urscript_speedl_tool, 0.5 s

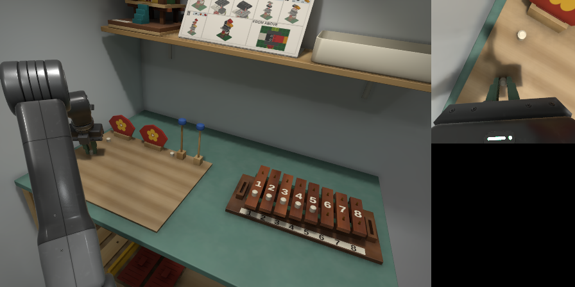R -430 580 848, -4 97 24, 99 0 17, 16. Base. Camera 606, 5 51 86, 100 -9 0

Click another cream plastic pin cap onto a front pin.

speedl(in_tool([-0.027, 0.071, -0.067, -0.01, 0.00, 0.03]), a=5)
rq_move(255)
set_base([0.000, 0.000, 0.000])
